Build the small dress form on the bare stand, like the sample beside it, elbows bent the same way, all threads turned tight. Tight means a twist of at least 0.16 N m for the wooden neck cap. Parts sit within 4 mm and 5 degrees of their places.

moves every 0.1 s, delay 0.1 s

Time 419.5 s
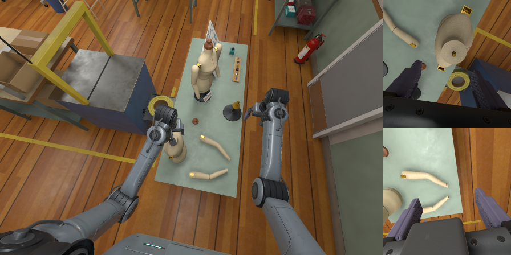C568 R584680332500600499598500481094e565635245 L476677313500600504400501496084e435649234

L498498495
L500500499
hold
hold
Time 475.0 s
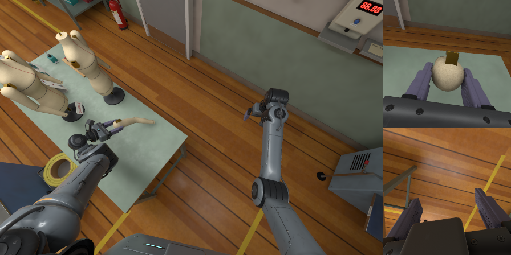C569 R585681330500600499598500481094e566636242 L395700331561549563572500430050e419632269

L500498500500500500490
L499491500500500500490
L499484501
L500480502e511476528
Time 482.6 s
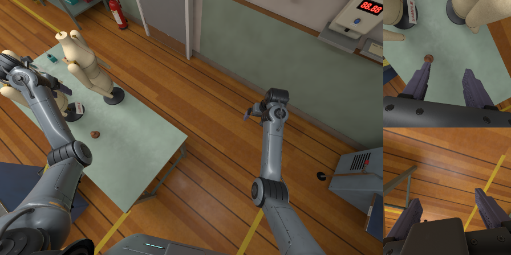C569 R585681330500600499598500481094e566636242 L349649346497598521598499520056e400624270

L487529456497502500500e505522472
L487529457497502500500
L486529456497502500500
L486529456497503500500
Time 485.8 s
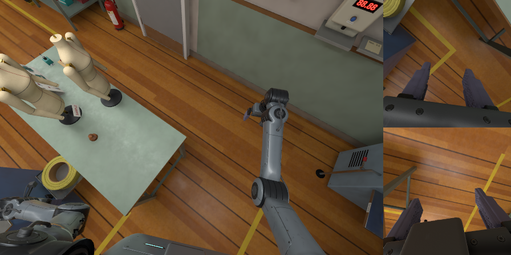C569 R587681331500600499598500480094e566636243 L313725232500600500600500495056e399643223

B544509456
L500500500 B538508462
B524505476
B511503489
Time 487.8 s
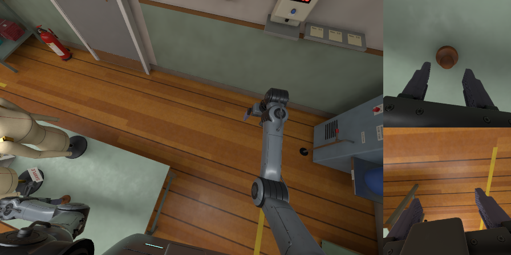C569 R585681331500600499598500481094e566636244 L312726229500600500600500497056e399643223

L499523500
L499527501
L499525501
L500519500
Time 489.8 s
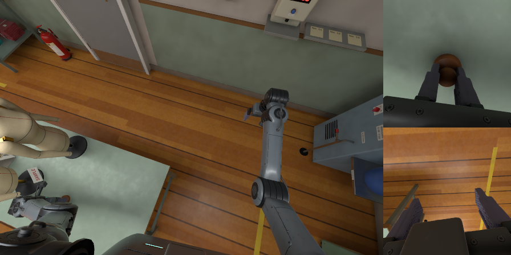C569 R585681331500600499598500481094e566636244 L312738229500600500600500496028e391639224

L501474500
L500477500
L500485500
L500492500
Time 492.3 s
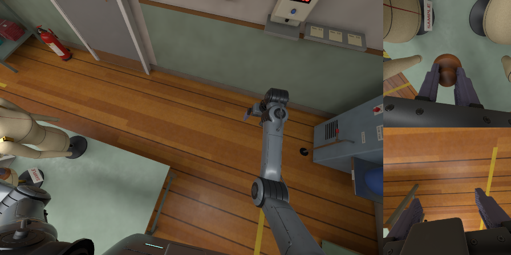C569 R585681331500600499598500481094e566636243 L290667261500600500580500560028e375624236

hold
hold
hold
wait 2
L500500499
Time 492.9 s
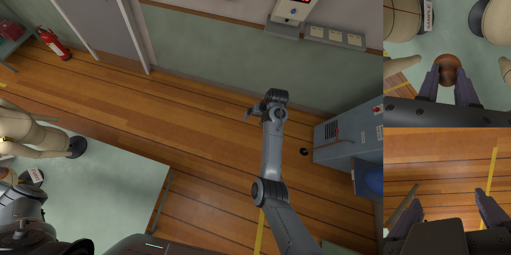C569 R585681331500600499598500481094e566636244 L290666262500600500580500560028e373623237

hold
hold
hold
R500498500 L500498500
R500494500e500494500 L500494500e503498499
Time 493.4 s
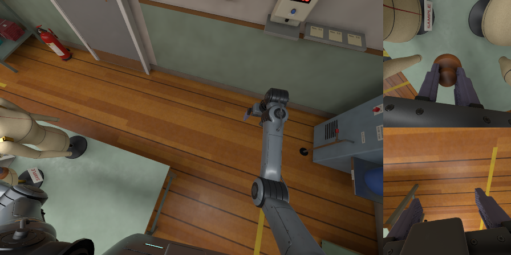C569 R585681331500600499598500481094e566636244 L290666262500600500580499560028e373623237

R500488500e500487500 L500488500e503490499
R500482500e500481500 L500482500e501482500
R500478500e500479500 L499477501e500479500
R500473500e500478501 L499472500e499478499
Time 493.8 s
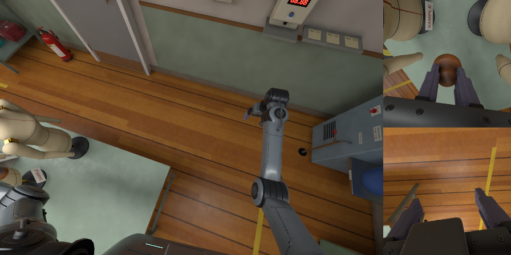C568 R592676334500600499598500482094e574633246 L298661261500600500579500561028e382620236

R500475500e500479501 L500475500e499478499
R500479501e500480500 L500479500e499479500
R500481500e500480500 L500481500e500480500
R500480500e500480500 L500480500e500480500
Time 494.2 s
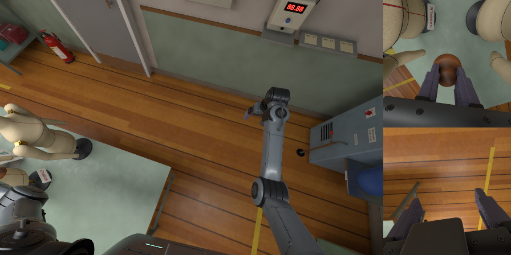C569 R586678334500600500598500481094e567636246 L291663265500600500580500560028e375623239

R500481500e500480500 L501481500e500481500
R500481500e500480500 L500481500e500481500
R500481500e500480500 L500481500e500480500
R499480500e500480500 L500480500e500480500
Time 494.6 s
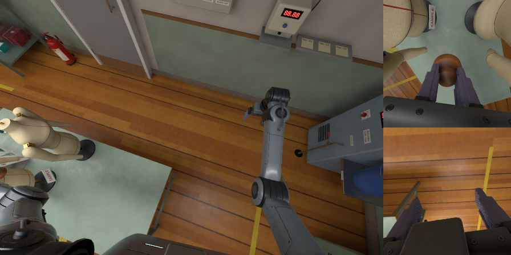C568 R581678332500600499598500481094e562636244 L286663262500600500580500560028e370623236

R499480500e500480500 L500480500e500480500
R500480500e500480500 L500480500e500480500
R501481500e500480500 L500480500e500480500
R500483500e500480500 L500483500e501480500
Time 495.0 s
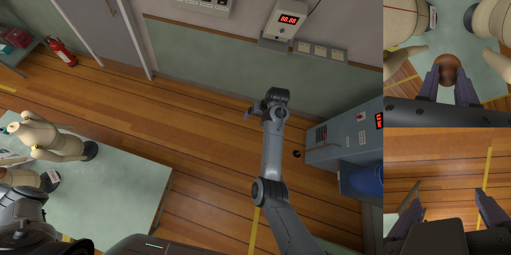C569 R586677330500600499598500482094e567635242 L291662258500600500579500561028e375622233

R500488500e500482499 L500488500e501482501
R500495500e500490499 Le501491501
L500499500
hold
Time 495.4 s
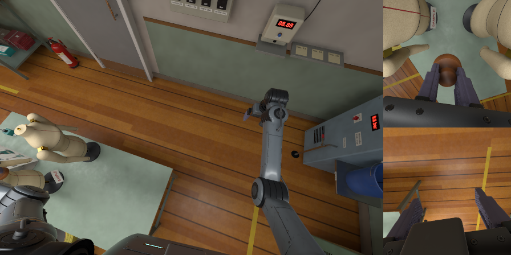C569 R580679331500600499598500482094e562633243 L286664258500600500579499561028e371621234

hold
hold
R500499500 L502495508500497501500
L504491517500494501500
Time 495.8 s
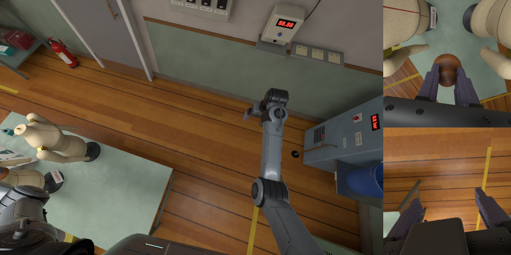C569 R580678331500600499598500482094e562633243 L286663258500600500579500562028e371621234

L507486529500490500500
L510481538500487499500
L511479542500487499500
L511479542500486500500
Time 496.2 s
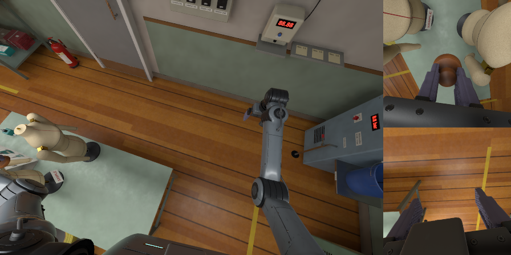C569 R580678331500600499598500482094e562633243 L290656273500600500568500573028e370618238

L511478542501486500500
L511479543501486500500
L511479543500486500500
L510480541500486500500
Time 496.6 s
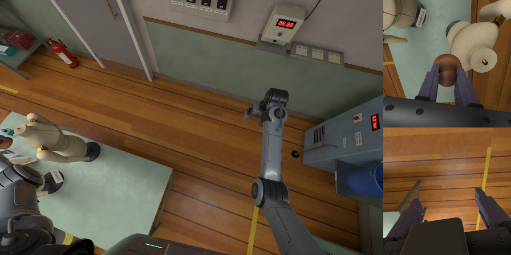C569 R580678331500600499598500482094e562633243 L294647291500600500550500586028e369612248

L509486536501488500500
L508494529501491500500
L505505517500495500500e503488516
L502511507500498500500e502492511
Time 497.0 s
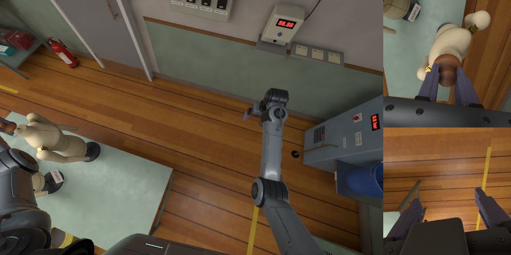C569 R580678331500600499598500482094e562633243 L298643306500600501536500593028e369604258

L500509502
hold
L500500500500500500500
hold
hold
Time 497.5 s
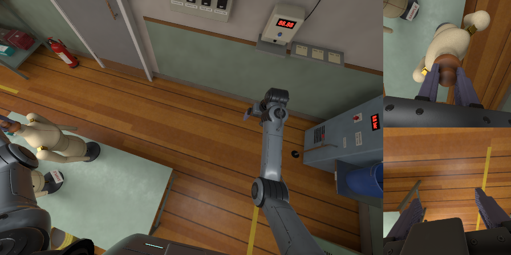C569 R580678331500600499598500482094e562633243 L298645307500600501535500594028e370602261

L500501499
L500503499
L501505499e501497503
L501506499499500499500e501496504
R500500500 L500505500e501497503
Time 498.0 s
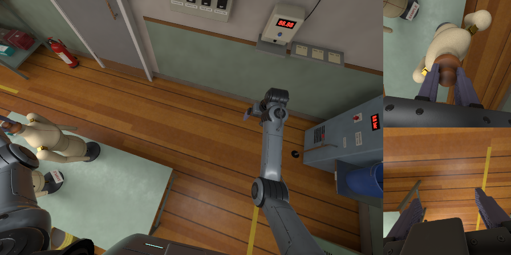C569 R580678331500600499598500482094e562633243 L298647307500600501535500594028e370602261

L500505500500500500500e501498503
L500504500e501498503
L500503500e500497503
L500501500
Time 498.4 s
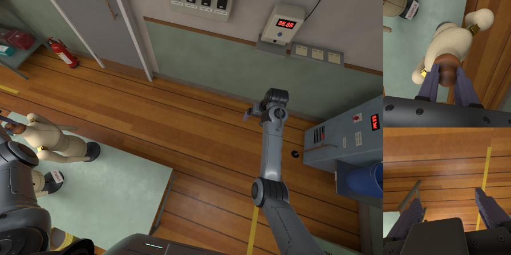C569 R580678331500600499598500482094e562633243 L298649306500600500535500594028e370601262

hold
hold
L500500500
Le501505497
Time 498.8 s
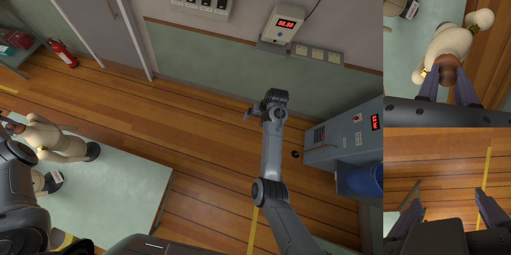C569 R580678331500600499598500482094e562633243 L298650306500600500535500594028e370600263

Le501508495
L500500500500506500500
L500500500500517500500
L500500500500531500500
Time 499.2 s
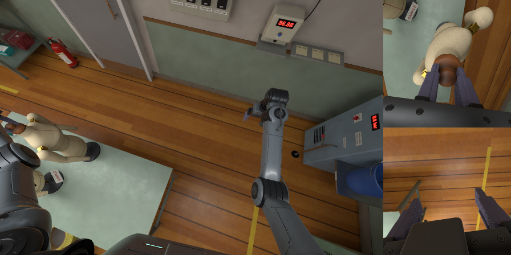C569 R580678331500600499598500482094e562633243 L299650307500600500541500591028e370602261

L500500500500544500500
L500500500500552500500
L500500499501554500500
L500500499501554500500
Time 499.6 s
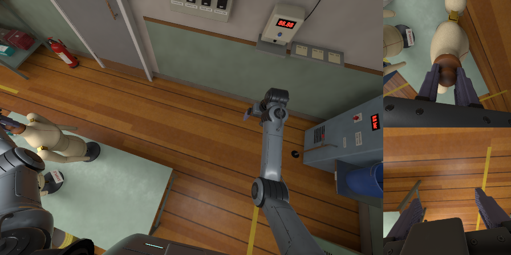C569 R580678331500600499598500482094e562633243 L299650307500600500590500544028e371606259

L500500500500554499500
L500500500500554499500
L500500500500554500500
L500500500500554499500
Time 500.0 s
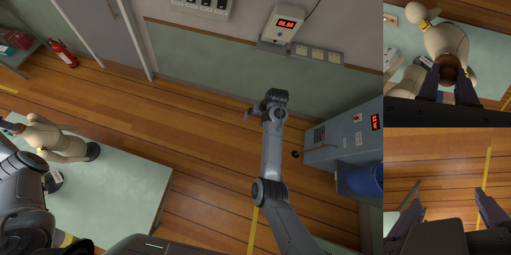C569 R580678331500600499598500482094e562633243 L299650306500600500593500463028e372609257

L500500500500554499500
L500500500500554499500
L500500500500554499500
L500500500500554499500
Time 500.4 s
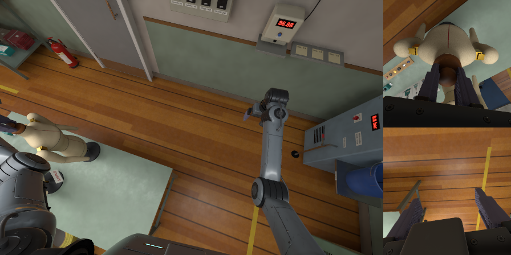C569 R580678331500600499598500482094e562633243 L298650307500600500536500407028e372610257

L500500499500554499500e495493501
L500500499500554500500
L500500500500554500500
L500500500500554500500e489483500
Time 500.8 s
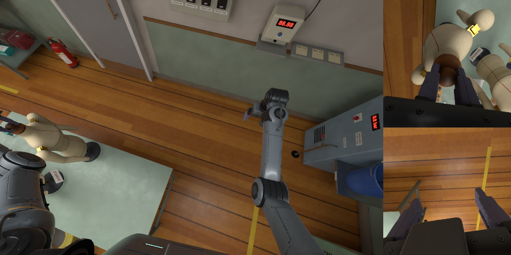C569 R580678331500600499598500482094e562633243 L299650306500600500455500411028e371608257

L499500500500554500500e482473498
L500500500500554500500e480470496
L500500500500554500500
L500500499500554500500
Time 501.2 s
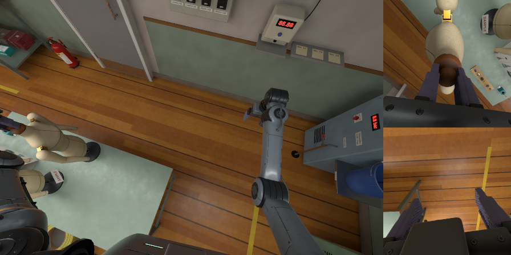C569 R580678331500600499598500482094e562633243 L298650307500600500404500473028e365598256

L500500499500554500500
L500500500500554500500
L500500500500554500500e495488499
L500500500500554500500
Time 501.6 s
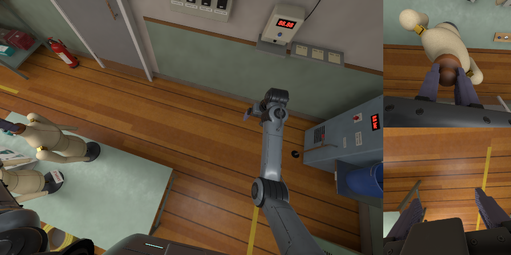C569 R580678331500600499598500482094e562633243 L298650306500600500415500553028e360590255

L500500500500554500500
L500500500500554500500
L500500500500554500500
L500500500500555500500e499496500
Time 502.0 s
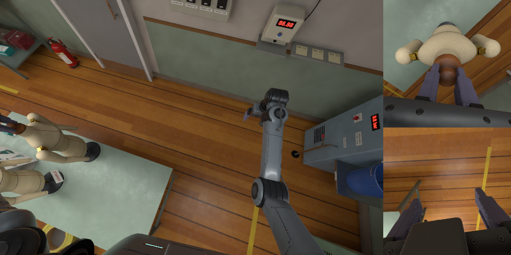C569 R580678331500600499598500482094e562633243 L299650307500600500481500598028e358585254

L500500500500555500500
L500500500500548500500
L500500499500537500500
L500500499500525500510
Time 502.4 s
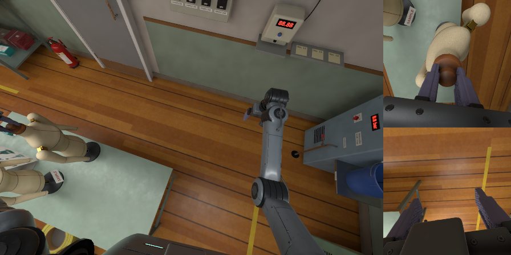C569 R580678331500600499598500482094e562633243 L298650307500600500554500584028e358583255

L500500500500512500500
L500500500500504500500
hold
hold
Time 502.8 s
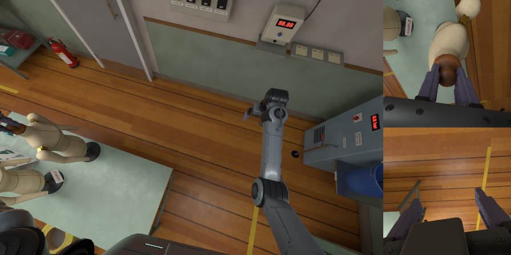C569 R580678331500600499598500482094e562633243 L299650306500600500568500574030e358582255

hold
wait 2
L500500500500488500500
L500500500500475500500
L500500500500462500500
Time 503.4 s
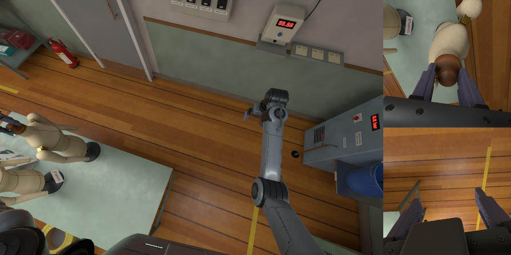C569 R580678331500600499598500482094e562633243 L298650306500600500562500579038e358582255

L500500500500451500500e502507500
L500500500499446499500
L500501500500445499500
L500500501500446500500e503510500
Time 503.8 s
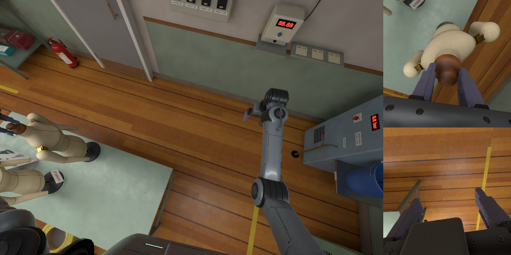C569 R580678331500600499598500482094e562633243 L298650306501600500498500600038e358584254

L500500500499446500500
L501501500500445500500
L500500500500445500500
L500500500499446500500
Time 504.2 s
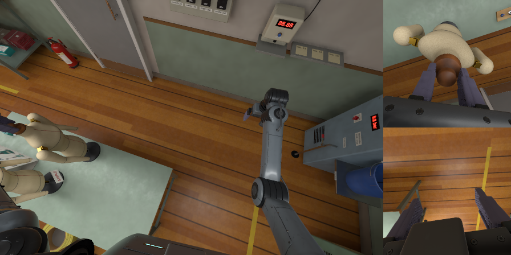C569 R580678331500600499598500482094e562633243 L299650307501600501425500566038e359589254

L500500500500446500500e508518503
L500500500500446500500
L500501499499446500500
L500500501500446500500
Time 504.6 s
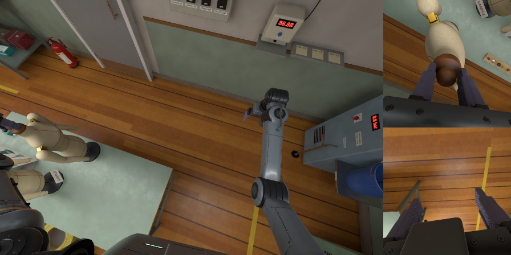C569 R580678331500600499598500482094e562633243 L298650306500600501401500489038e362595255

L500500500500445500500
L500500499500446500500
L500500500500446500500
L500501500500446500500
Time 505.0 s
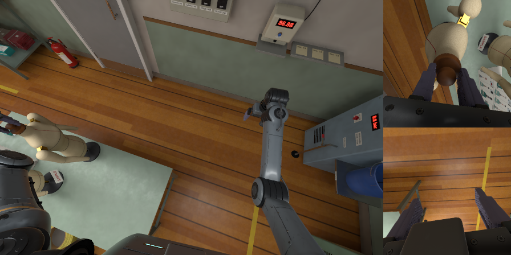C569 R580678331500600499598500482094e562633243 L298650306500600501442501419038e368604257

L500500501500446500500
L500500501500446500500
L500500500499447500500
L500500500499446500500
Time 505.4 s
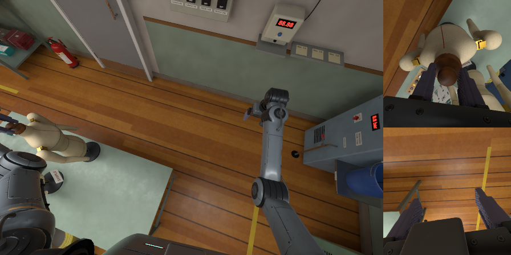C569 R580678331500600499598500482094e562633243 L298650306500600501521501402038e372609257

L500500500500446500500
L500500500500446500500
L500500500500446500500
L500500500500446500500
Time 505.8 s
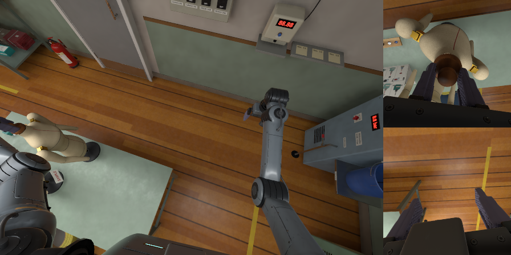C569 R580678331500600499598500482094e562633243 L299650306500600500586500449038e373610257

L500500500499446500500
L500500500499446500500
L499499500500446500500
L500500500500446500500e499495503
